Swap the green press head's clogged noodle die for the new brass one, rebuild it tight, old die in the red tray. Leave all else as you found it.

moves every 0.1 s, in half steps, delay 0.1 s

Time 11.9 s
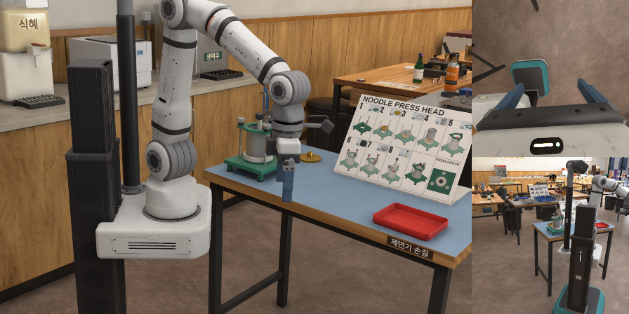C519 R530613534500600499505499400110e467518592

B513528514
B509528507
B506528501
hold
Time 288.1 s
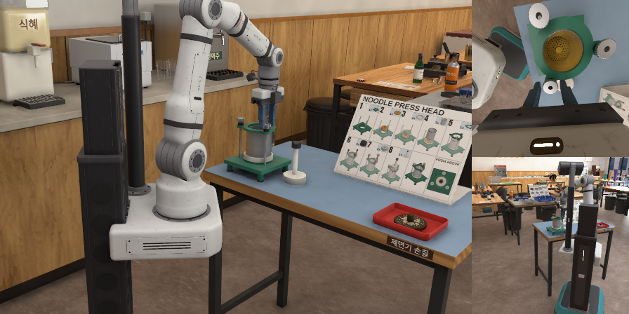C519 R526617686500600500562500579038e475519618

R500500500502376501500
R500500500500376500500
R500500500500374500500
R500500500500382500462
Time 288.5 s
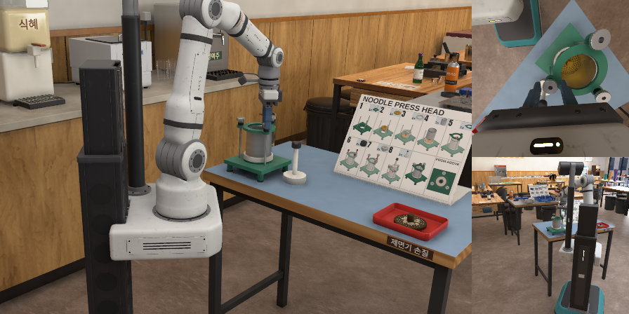C519 R525617686500600500466500594038e475519618

R500500500500420500500
R500498500500460500500
hold
hold
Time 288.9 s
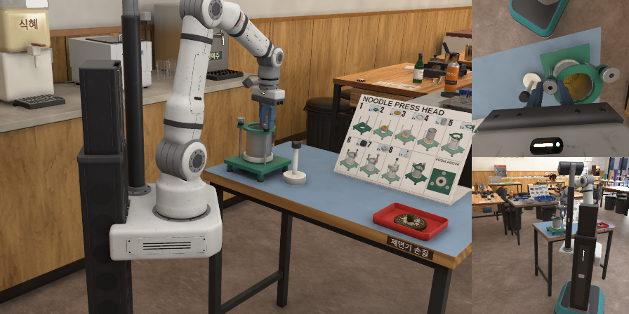C519 R526617686500600500434500575029e475519618

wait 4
R500496500
hold
hold
R500496500500548500500
R500496500500598500500
R500496500500624500500
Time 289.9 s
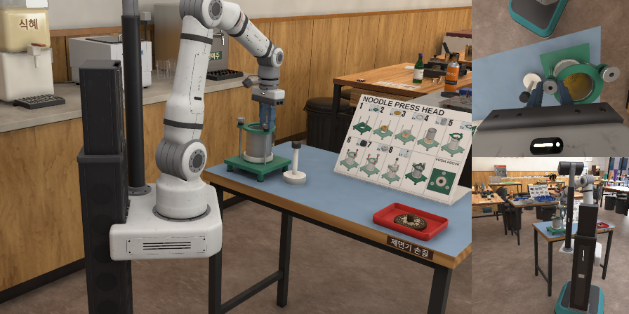C519 R526617686500600500443500582029e475519618

R500496500500624500500
R500496500500624500500
R500496500498626499500
R500496500498626499500
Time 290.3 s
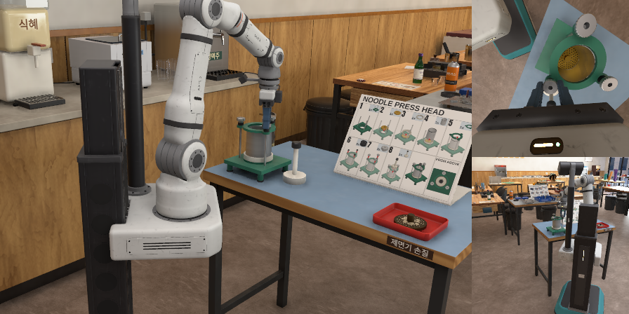C519 R526617686500600500527500596029e475519618

R500496500498624499500
R500496500500624500500
R500498500500626500500
R500498500500626500500
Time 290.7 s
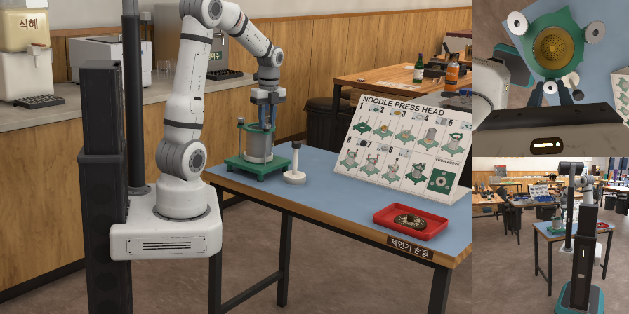C519 R526617686500600500592500539029e475519618

R500498500500624500500
R500498500498624499500
R500498500498626499500
R500498500500626500500
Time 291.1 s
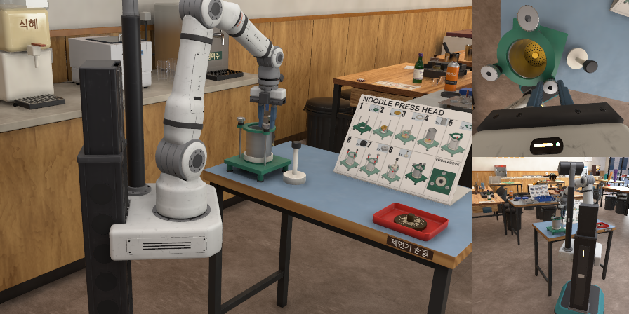C519 R526617686500600500588500452029e475519618

R500498500500624500500
R500498500500624500500
R500498500498626499500
R500498500498626499500
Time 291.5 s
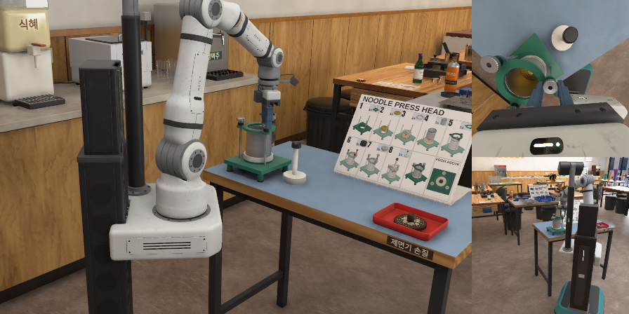C519 R526617686500600500517500402029e475519618

R500498500500624500500
R500498500500624500500
R500498500500626500500
R500498500500626500500
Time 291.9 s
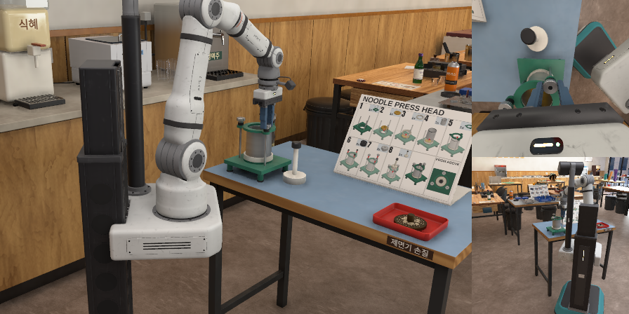C519 R526617686500600500434500425029e475519618

R500498500500624500500
R500498500500624500500
R500498500499618502510
R500498500499582502509
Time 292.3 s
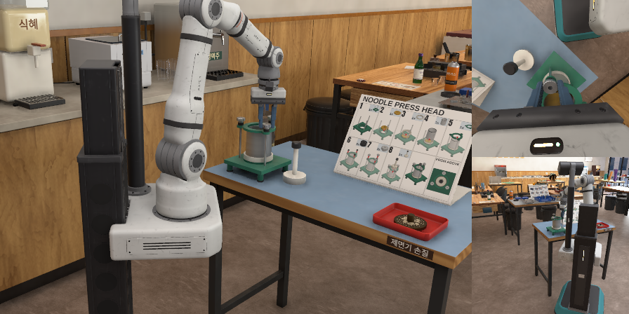C519 R526618686500600500400500505029e475519618

R500498500500532500500
R500498500500464500500
R500500500500408500500
R500500500500382500500
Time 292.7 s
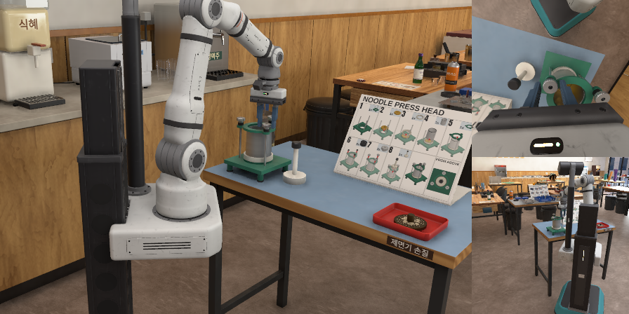C519 R526617686500600500405500530038e475519618

R498500499500376500500
R498498499500376500500
R500500500500376500500
R500500500502376501500
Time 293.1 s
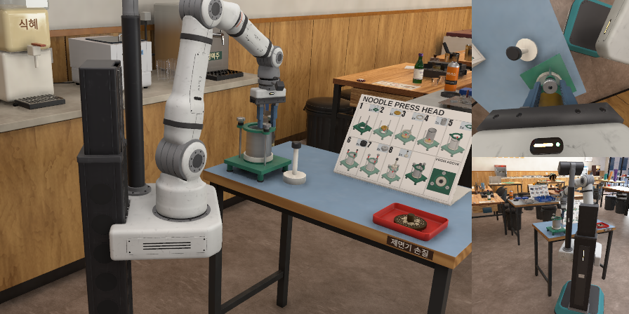C519 R526617686500600500422500438038e475519618

R500500500500374503500
R500500500500374500500
R500500500500376500500
R500500500500376500500
